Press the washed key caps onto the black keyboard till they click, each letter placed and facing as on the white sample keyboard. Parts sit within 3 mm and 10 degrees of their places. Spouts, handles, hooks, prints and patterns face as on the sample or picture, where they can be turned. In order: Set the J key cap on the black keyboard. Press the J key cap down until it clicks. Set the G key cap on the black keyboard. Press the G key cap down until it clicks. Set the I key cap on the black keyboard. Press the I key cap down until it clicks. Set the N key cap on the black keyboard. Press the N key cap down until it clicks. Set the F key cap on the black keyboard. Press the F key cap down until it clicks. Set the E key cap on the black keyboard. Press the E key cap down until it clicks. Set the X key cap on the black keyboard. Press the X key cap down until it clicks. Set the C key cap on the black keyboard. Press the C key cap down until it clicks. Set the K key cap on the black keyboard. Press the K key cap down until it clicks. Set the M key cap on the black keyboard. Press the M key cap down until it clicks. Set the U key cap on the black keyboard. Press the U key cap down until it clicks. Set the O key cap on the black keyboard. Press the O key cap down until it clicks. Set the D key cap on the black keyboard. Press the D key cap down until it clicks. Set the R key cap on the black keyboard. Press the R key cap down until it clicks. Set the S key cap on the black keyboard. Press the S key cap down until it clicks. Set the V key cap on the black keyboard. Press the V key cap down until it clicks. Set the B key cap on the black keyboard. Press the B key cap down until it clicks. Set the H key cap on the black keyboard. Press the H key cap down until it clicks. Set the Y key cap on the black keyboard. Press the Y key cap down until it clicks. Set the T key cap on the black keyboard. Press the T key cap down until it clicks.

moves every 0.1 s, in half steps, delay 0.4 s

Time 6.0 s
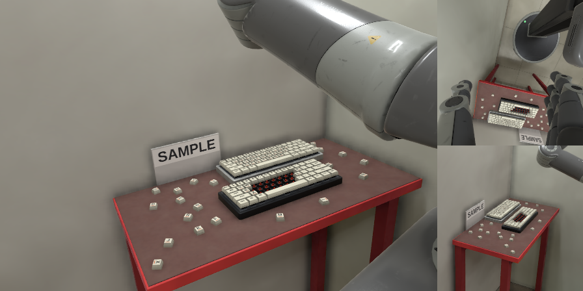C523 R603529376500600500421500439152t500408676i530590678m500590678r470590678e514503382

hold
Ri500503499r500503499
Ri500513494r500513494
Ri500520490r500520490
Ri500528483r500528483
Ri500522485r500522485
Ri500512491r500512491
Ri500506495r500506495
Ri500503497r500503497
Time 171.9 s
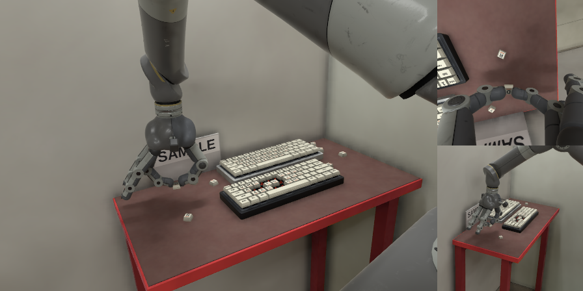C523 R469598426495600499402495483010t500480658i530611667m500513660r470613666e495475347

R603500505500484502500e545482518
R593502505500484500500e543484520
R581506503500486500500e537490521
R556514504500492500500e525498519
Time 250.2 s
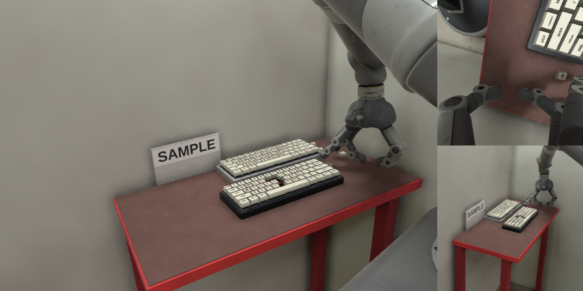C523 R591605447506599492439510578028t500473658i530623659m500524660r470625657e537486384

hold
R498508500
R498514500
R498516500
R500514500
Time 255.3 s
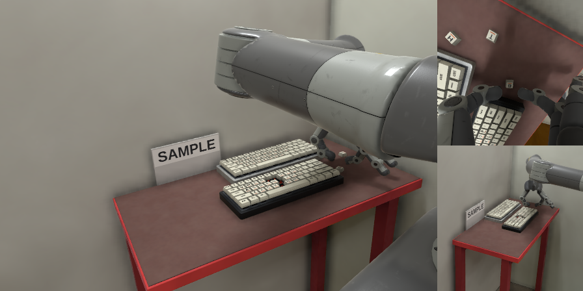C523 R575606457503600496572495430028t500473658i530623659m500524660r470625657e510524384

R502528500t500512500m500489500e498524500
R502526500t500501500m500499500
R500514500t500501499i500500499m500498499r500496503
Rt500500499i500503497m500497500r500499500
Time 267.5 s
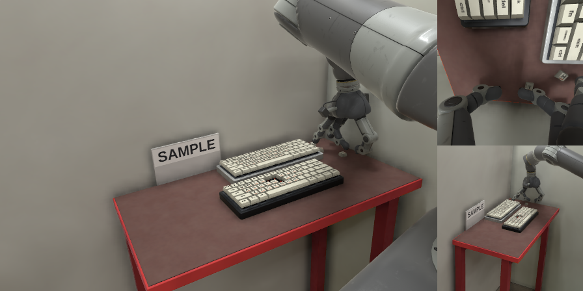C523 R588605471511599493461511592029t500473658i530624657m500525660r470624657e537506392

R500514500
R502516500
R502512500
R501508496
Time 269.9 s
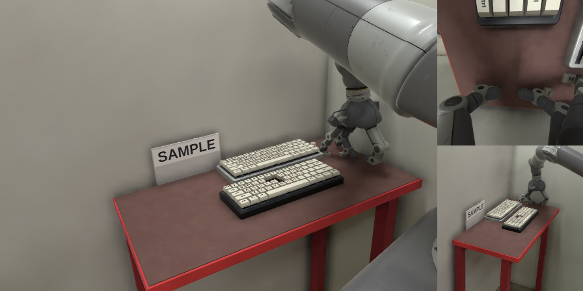C523 R592609461511599493461510592029t500473658i530624657m500525660r470624657e534502390

R506500487
R505500493
R503500496
hold
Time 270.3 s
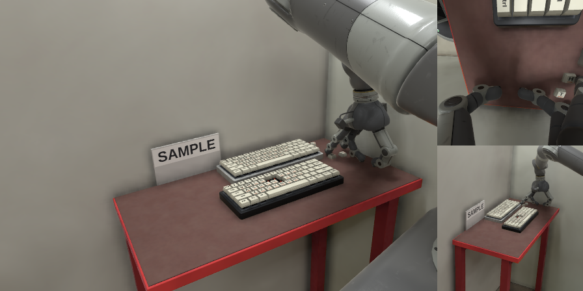C523 R594608456511599494461510592029t500473658i530624657m500525660r470624657e533500389

hold
hold
R498500502
hold
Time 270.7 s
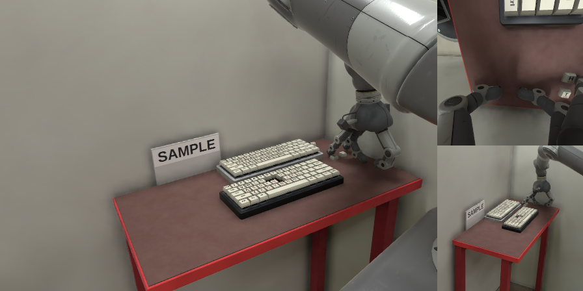C523 R595608455511599494461510592029t500473658i530624657m500525660r470624657e533499388

R498500498
R503500492
R507498485
R510498479
R513500474
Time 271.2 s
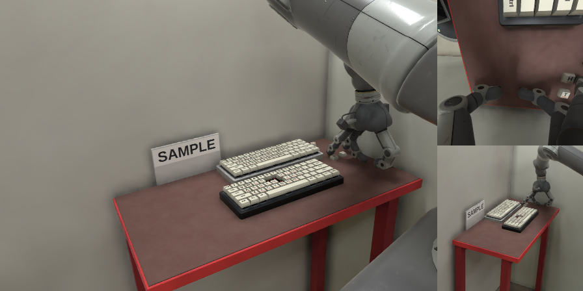C523 R595608455511599493461510592029t500473658i530624657m500525660r470624657e532499388

R513500474
R511500476
R509500481
R506500487
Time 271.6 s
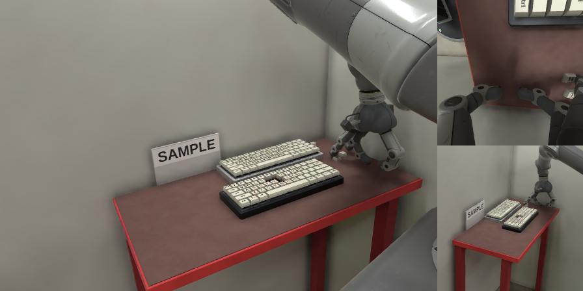C523 R597608451511599494461510592029t500473658i530624657m500525660r470624657e532497388

R503500492
R501500496
hold
hold
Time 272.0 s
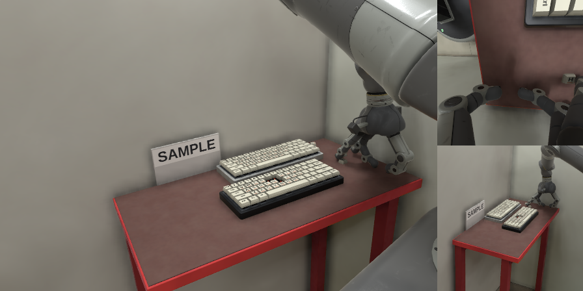C523 R599608447511599494461510592029t500473658i530624657m500525660r470624657e532494387

R500490500
R500482500
R500476502e495492495
R497472506500502500500e495492495
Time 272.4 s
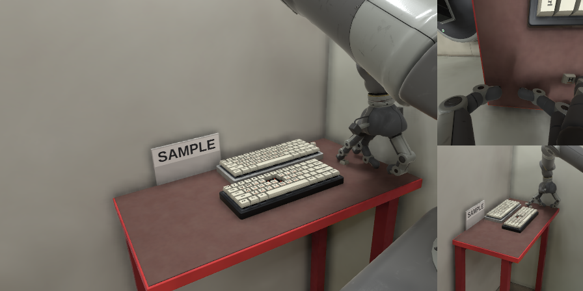C523 R599608446511599493461510592029t500473658i530624657m500525660r470624657e532493386

R484468519501504504500e499492496
R473468536505508507500
R463478548507512507500
R458490553509514508500
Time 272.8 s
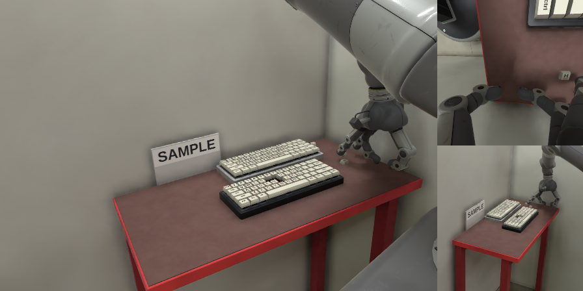C523 R599604446511599494461510592029t500473658i530624657m500525660r470624657e532492385

R455500555509512508500
R458506553509512508500
R463516548509510508500e498526512
R469526537507508505500
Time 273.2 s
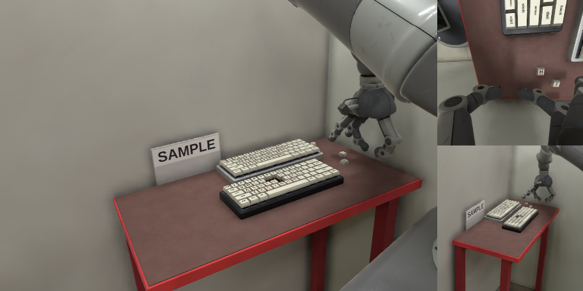C523 R592599455506600497467505594029t500473658i530624657m500525660r470624657e532491385

R482532523506506503500
R492530511504502503500
R497518504
R500508500
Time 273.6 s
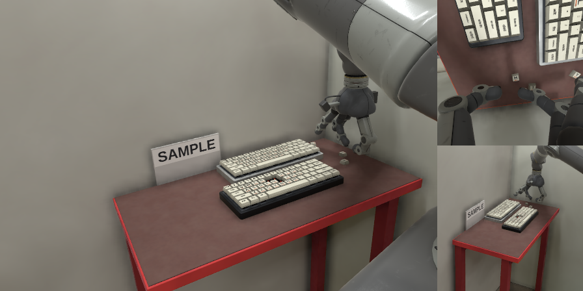C523 R584601466501600502476498597029t500473658i530624657m500525660r470624657e532495387

hold
hold
hold
R500514500t500503500m500496500
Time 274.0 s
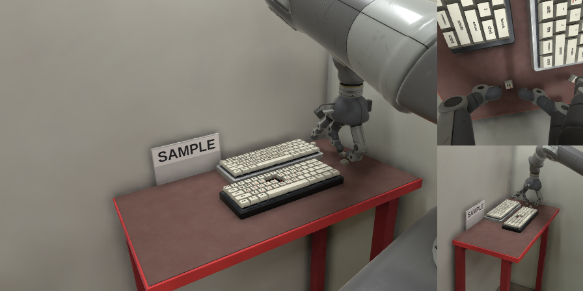C523 R582606468499600504477496597029t500473658i530624657m500525660r470624657e532499389

R500528500t500511500m500488500
R500526498500498500500
R500514498t500510499m500495500
R500504500t500502499m500497499
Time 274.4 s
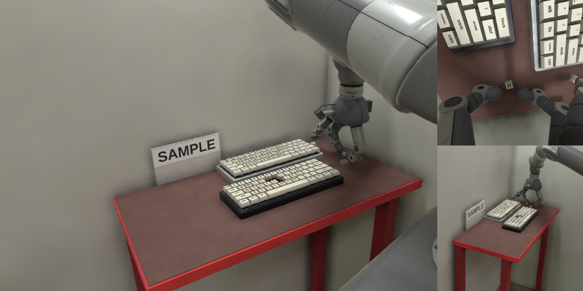C523 R582607468499600504477496597029t500473658i530624657m500525660r470624657e532499389

Rt500497499
Rt500497499i500497503m500495498r500497503
Ri500494505m500496499r500493506
Rt500501499i500493506m500496499r500493506
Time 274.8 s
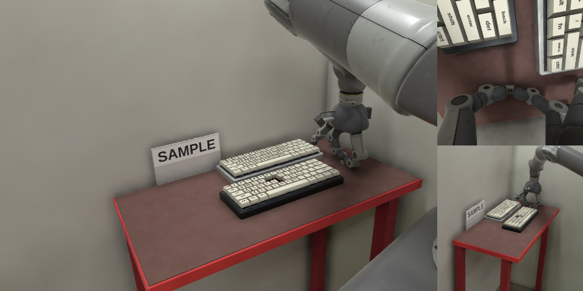C523 R582611468499600504477496597010t500482659i530624657m500515660r470624657e533502390

Rt500502499i500493506
Rt500503499i500493505r500495503
Ri500496503r500496503
Rr500495503
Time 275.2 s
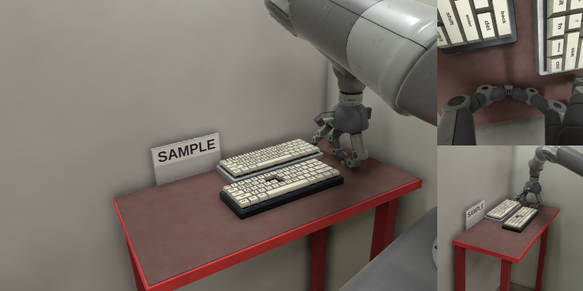C523 R582611468499600504476496597010t500479658i530621660m500512659r470620661e533502390

Ri500497502r500496503
hold
R500498500
R500496500
R500492498
